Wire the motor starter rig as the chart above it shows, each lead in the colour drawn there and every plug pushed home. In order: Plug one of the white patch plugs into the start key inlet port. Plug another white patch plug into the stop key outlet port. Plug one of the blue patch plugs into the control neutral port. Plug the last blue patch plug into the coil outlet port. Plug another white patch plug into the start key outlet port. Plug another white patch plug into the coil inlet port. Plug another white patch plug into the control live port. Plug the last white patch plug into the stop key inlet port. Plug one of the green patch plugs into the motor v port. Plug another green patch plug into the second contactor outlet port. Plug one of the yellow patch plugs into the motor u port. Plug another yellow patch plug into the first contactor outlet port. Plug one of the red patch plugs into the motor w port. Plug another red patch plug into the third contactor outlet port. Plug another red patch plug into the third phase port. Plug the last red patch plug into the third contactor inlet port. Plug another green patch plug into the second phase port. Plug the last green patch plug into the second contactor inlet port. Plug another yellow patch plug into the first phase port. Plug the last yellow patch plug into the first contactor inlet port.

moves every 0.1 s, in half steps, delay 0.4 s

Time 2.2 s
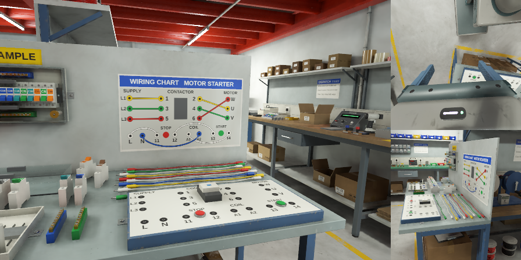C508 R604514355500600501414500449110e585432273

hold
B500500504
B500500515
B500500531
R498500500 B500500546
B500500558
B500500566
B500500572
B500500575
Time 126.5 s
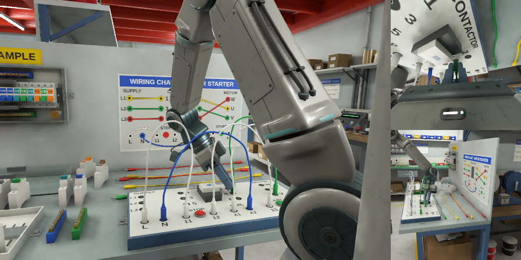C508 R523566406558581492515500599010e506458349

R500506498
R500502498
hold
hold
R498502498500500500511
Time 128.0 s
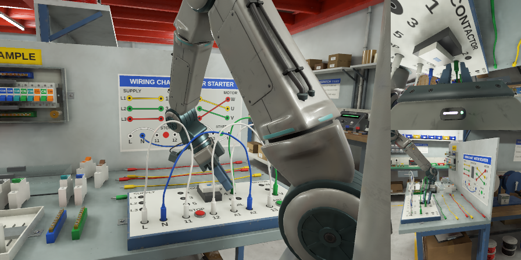C508 R522565406558581491515500599021e506458349

R478476538499464518500
R480482544497456523500
R483486547496448527500
R487488549494444529500
R491492548490440530500
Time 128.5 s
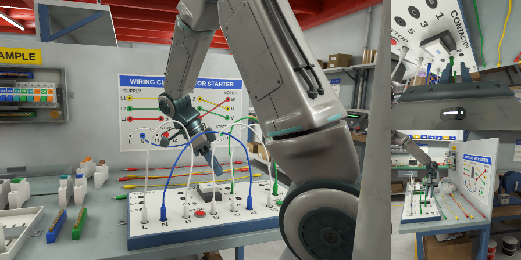C508 R515556410553585499502500600021e509456346

R497496545486436528500
R504498542482432527500
R514500538479430523500
R520502535477428522500
R523504533474426518500
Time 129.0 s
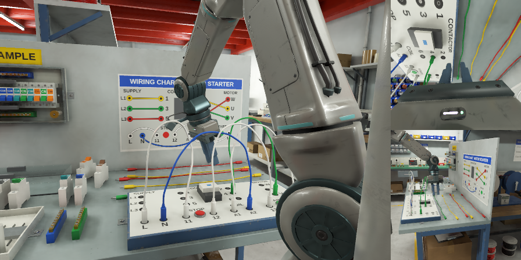C508 R512553423527595514453501588021e520452344

R529504532472424516500
R533506531467422511500
R537506531465418508500
R539508530464416502500
R543508530465416497500
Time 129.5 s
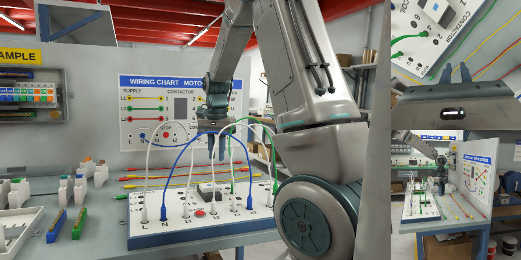C508 R516553433502600502409501541021e527453353

R543510530466416491500
R543510530467414485500
R543510528471414480500
R543510528474416476500
R541510528480418473500
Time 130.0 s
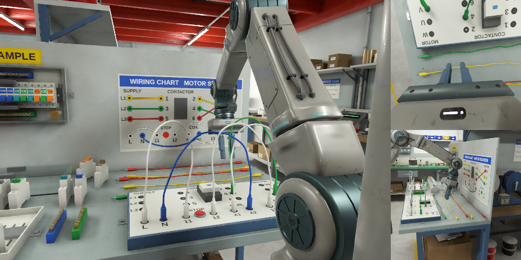C508 R527555441510596473405501468021e528464374

R539510528483418470500
R539510526487422470500
R536512525493426471500
R532514523498432472500
R529514518500438476500
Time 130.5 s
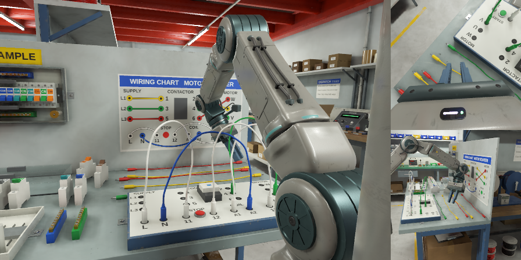C508 R538557449552581474455501411021e523474385

R525514516503448479500
R524516512505458483500
R520518511504470489500
R515518506
R510516502
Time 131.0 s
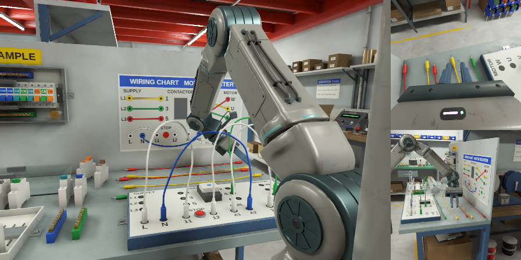C508 R547561455576564512516500401021e517471380

R504508501500500500500
hold
hold
hold
R509510503500504500500
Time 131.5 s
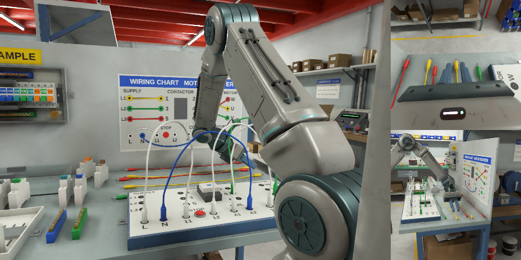C508 R551565457577558527532500405021e516470379

R517520505500508500500
R521530507500508498500
R519534507
R515530504
R508522501
R502514500
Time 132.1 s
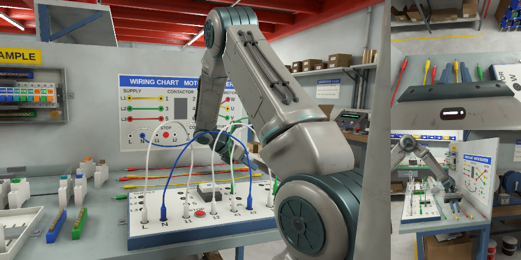C508 R553567458578558525530500405021e516472381

R500510500
hold
hold
R500504500498500502479
hold
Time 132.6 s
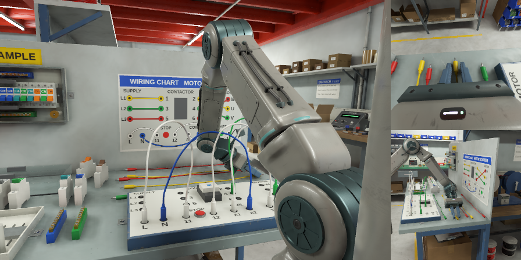C508 R556574458579557523528500404021e515477385

hold
hold
R500498498
R500488498500500498500
R499476496499502504500
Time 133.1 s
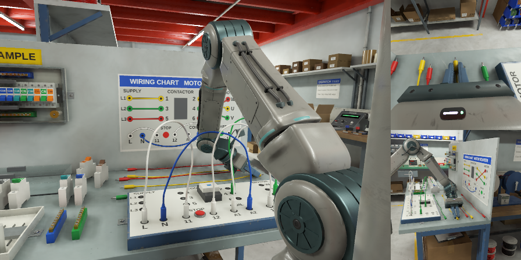C508 R556574459579557523528500404011e515477385

R498470490495506519500
R501468480491508534500
R501468469489506544500
R500470460486504553500
R501470451485502559500
R501472443484502565500
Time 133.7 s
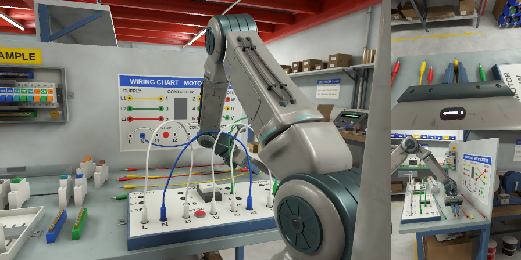C508 R555570458576562521527500404010e518473383

R500474437482500568500
R499478431482498568500
R499482429482498568500
R497486428482498568500
R495490428482498566500
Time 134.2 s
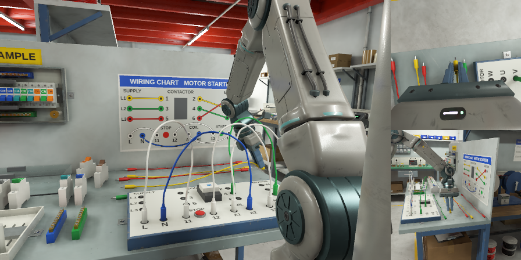C508 R556562446538592509524500403010e538459369

R493494430483498561500
R490496433484498555500
R489500441487498545500
R486504450489500534500
R489510465493500523500
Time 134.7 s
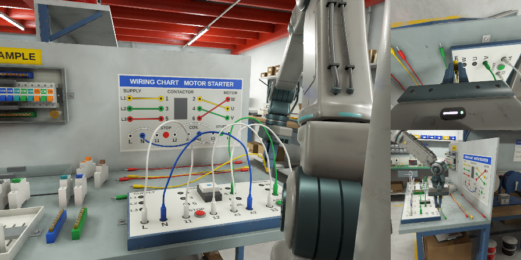C508 R556558428480598494526500404010e555455358

R495516483
R499514494
R500508498
hold
hold
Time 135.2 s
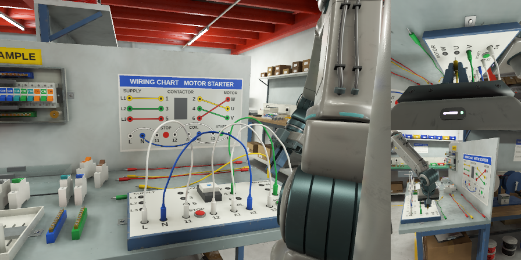C508 R553558414446583485528500404010e563456357

hold
R502504500
R502508500498500502500
R502512500499500504500
R500510500
R496508499
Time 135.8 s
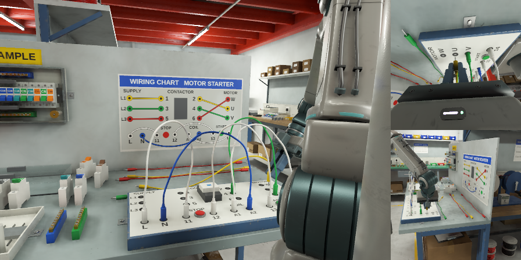C508 R553560413446583484528500404010e564456358

R494508499
R496506499
R498506500
R500508500
R500512500
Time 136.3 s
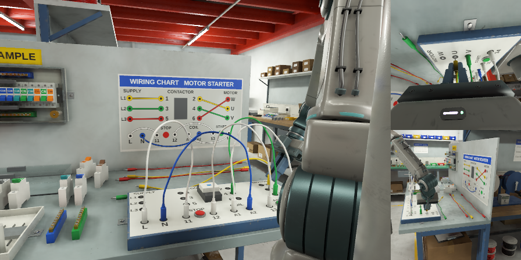C508 R553563413444581484528500404010e566458360

R500514500
R500514500
R500514500
R500516500
R500516500
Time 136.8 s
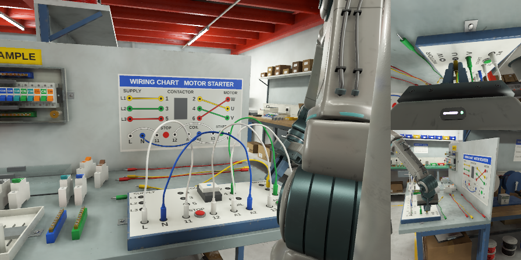C508 R552565413444581484528500404010e566458361

R500514500
hold
R500512500
R500506500
R500502500
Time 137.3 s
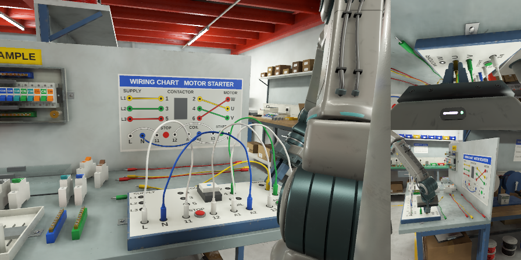C508 R552566413444581484528500404010e567459362

hold
hold
hold
R502502500500500498511
hold
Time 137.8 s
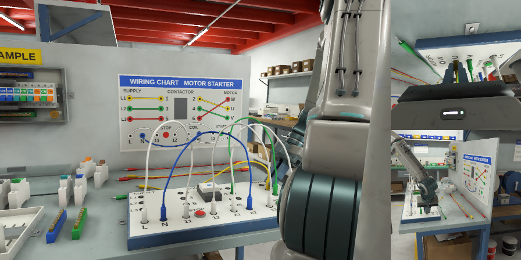C508 R552566413444581484528500404010e567459362

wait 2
R500498500
R507490503500500502500
R513478504
R523466507
R528458510
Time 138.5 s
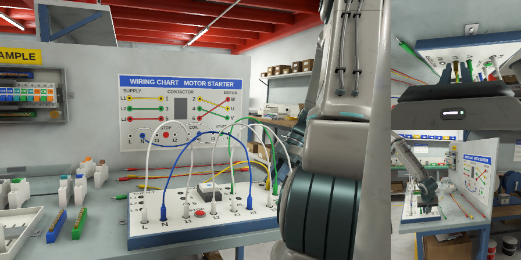C508 R552567413445582484528500404021e567459362

R532452511
R532452513500502498500
R523456521501510494500
R511464531502520488500
R500472540503530481500
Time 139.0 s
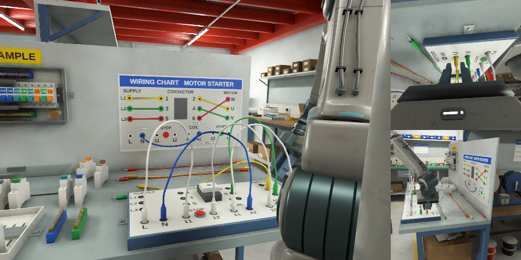C508 R557559415444581484528500404021e567458360

R491478544502538475500
R479482546500544472500
R471486545499550470500
R464492542497554468500
R457494537493558467500
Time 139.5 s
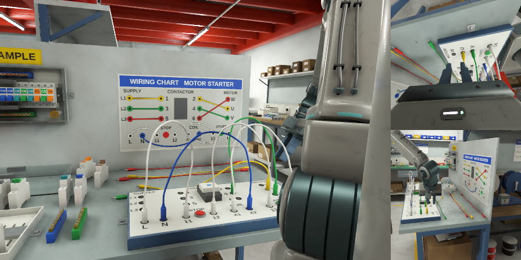C508 R561549422451587494511500401021e563455355

R448496530487562468500
R443498523485564470500
R439502513484566472500
R434504506480568475500
R430504503474572478500
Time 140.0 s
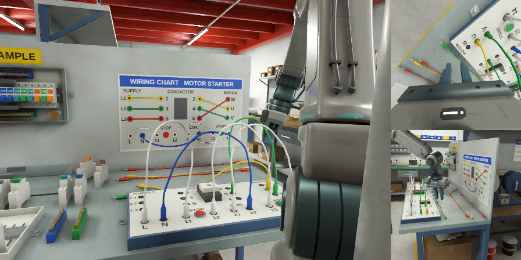C508 R552546433479597508463500407021e552452351

R425506501473576480500
R423508498469578485500
R418508494468578489500
R416508493465580493500
R416510493465580497500
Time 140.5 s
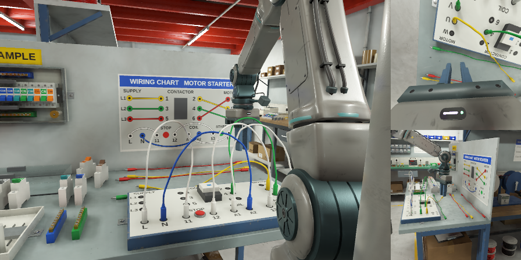C508 R534546436503600494416499446021e542453357

R416510493466580503500
R416510493467580509500
R418512491468580515500
R420512492471580519500
R424512492475576520500
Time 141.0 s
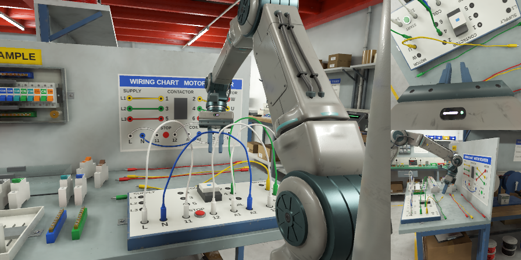C508 R512549434494593463401500516021e532463374

R426512493481574523500
R430512493486570525500
R436512494488564524500
R440514493491558522500
R446516494495552519500
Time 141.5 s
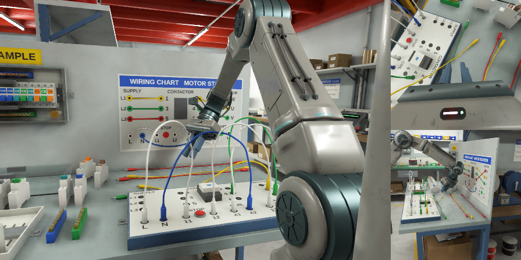C508 R491552432452577458435501576021e531467380

R456516493499542516500
R465516495500530512500
R475518498499516506500
R484518499
hold
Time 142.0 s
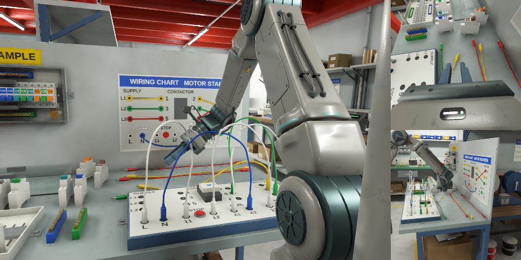C508 R474555430422561486483500599021e534463374

R498504498
hold
hold
R486510498502502498500
R471522496501504494500
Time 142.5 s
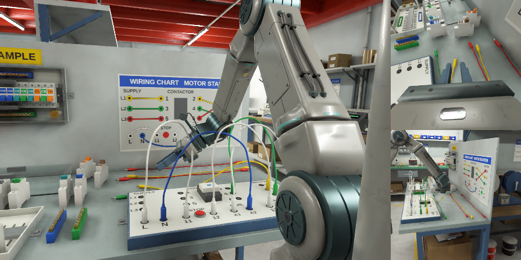C508 R469559430418558494493500600021e533463374

R461532494499506494500
R461538494500506498500
R470542492500506502500
R478540491501508506500
R489534494
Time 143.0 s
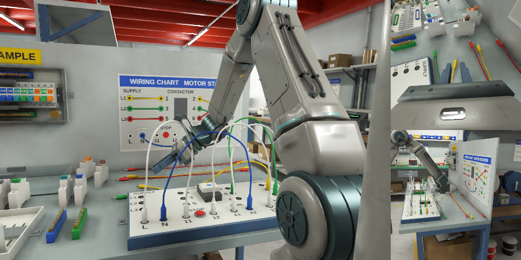C508 R465562429420560496495500600021e532463375

R493526497500502502500
R498516498
R500508500
R500504500
R500502500
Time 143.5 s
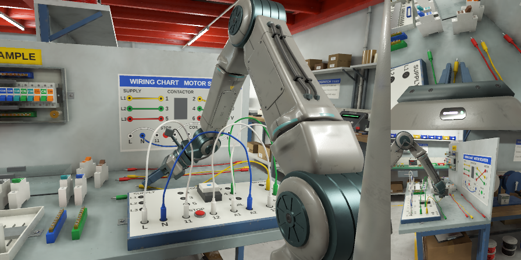C508 R459572428418558500500500600021e529468380

hold
hold
R500500500500500500479
hold
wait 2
R500496500
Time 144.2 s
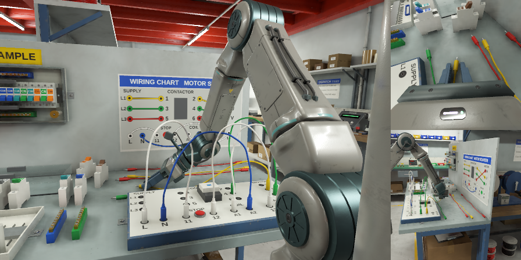C508 R459574428418558500500500600021e528469382

R500486500
R502478502500498490500
R505476503500496476500
R507476503500494460500
R510476502500494447500
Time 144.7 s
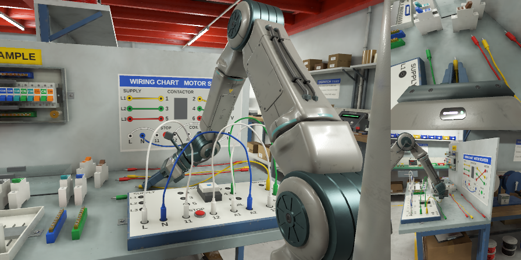C508 R459574428418558500500500600011e528469381

R516476501503494441500
R522478501505494439500
R531482501504496435500
R536482498503498429500
R542484496502500425500
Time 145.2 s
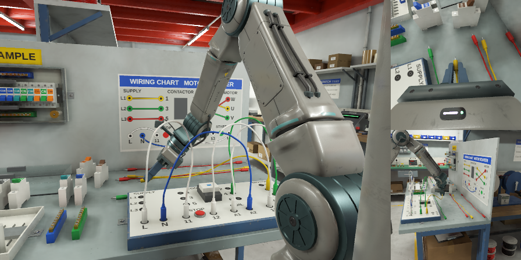C508 R460568428436577497497501600011e523463371

R550484494504502422500
R559484491504502422500
R569484487503502427500
R580484483500504437500
R596486479501506451500
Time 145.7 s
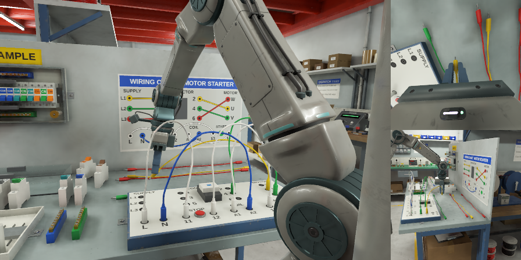C508 R468562427491600499494500600011e507462359

R605486476500506464500
R611488473498506476500
R607492471498506486500
R603496470499504494500
R588500470500504498500
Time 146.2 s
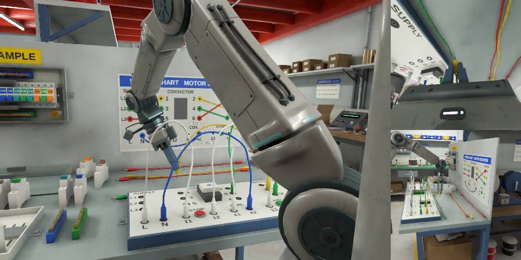C508 R488558424548588501498500600011e494466354

R572504471500504500500
R549510478
R523514490500500502500
R506512497
R498506500
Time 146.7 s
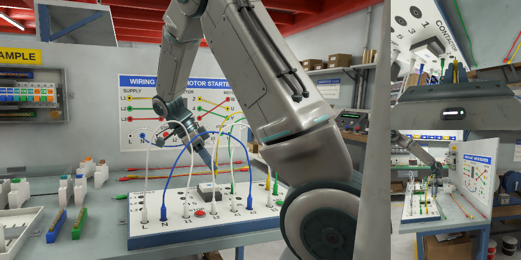C508 R515557417558581499503500600011e503459349

R498502500
hold
hold
hold
hold
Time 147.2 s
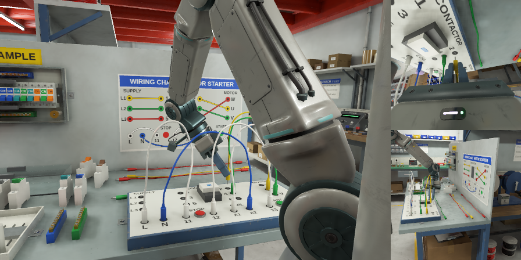C508 R521559414557582498504500600011e506458348

R500502500
R500506500
R500510500498500498500
R500512500
R502512500
R504508499
R506506499
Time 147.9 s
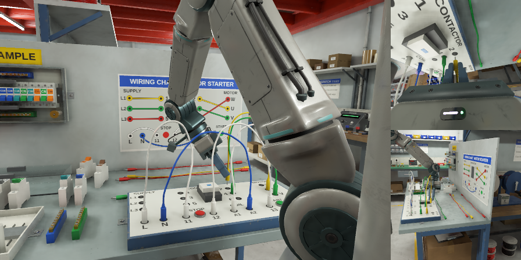C508 R521560414557582498504500600011e505458349

R504506499
R502506500
R500510498
R500512498
R500514498
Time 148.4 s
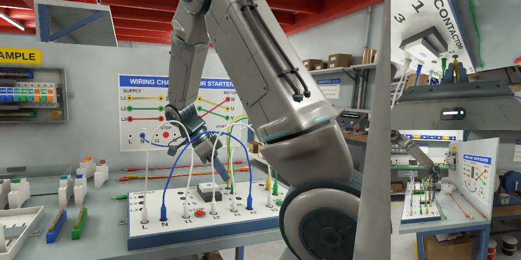C508 R522563414558581497504501600011e504459350

R500518498
R500516498
R500518498
R502522498
R502522500
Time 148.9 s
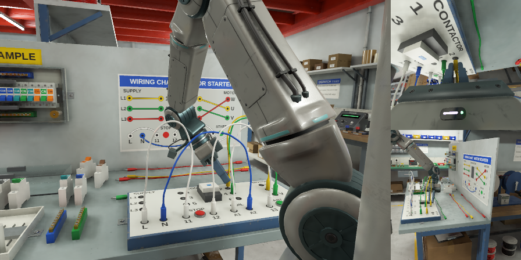C508 R522564414558581498503500600011e503460351

hold
R502510500
R502506500
R502502498
hold
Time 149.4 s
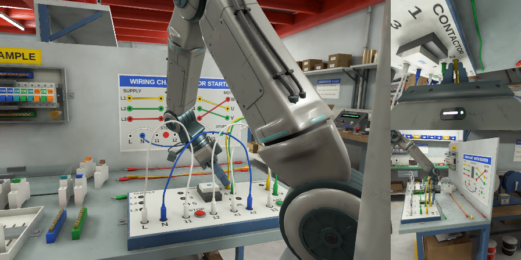C508 R522566414559581498503500600011e501461351

hold
R500500500500500500500
hold
hold
hold
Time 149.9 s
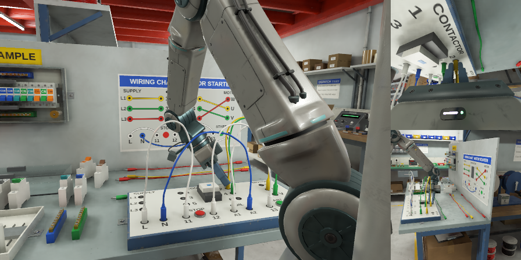C508 R522566414558581498503500600011e502461351

R500500500500500500517
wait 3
R500498500
R494490501
R488482502
R478470501
R470460501
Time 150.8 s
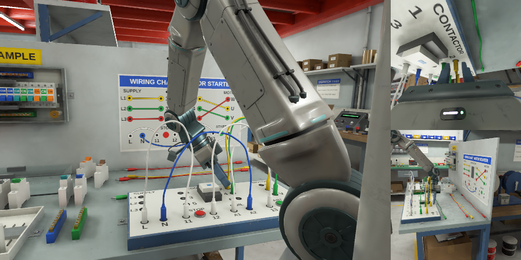C508 R522566414558581498503500600028e502461351

R464452502
R464452504
R467456511499488504500
R473464520498474510500
R480470529499462518500
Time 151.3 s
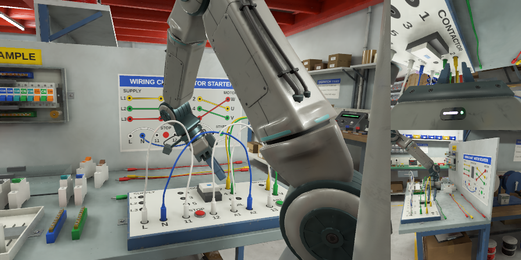C508 R517560414558581498503500600028e503459349

R485476537497454521500
R488480540493444523500
R491484544490438526500
R497488547486434526500
R503492548483430523500
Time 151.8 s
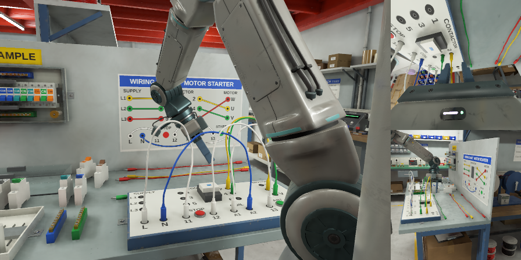C508 R509549418552585506487501599028e509455345

R508498549481428521500
R513500547481428519500
R519504546478426516500
R523506545478422512500
R529508546475420508500
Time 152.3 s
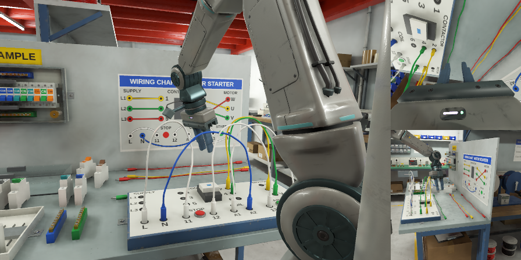C508 R508545430524595519435501576028e521452344

R533510545474420504500
R535512545474418500500
R537514545473416498500
R540514546472414492500
R540516548474414488500
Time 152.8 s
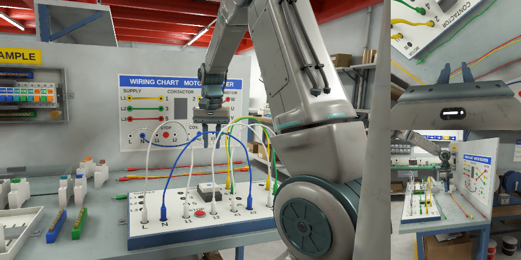C508 R513546442502600507401501517028e525455357

R538516549477412483500
R540516550481412479500
R539516553482414474500
R537518555486414472500
R533520558491414469500
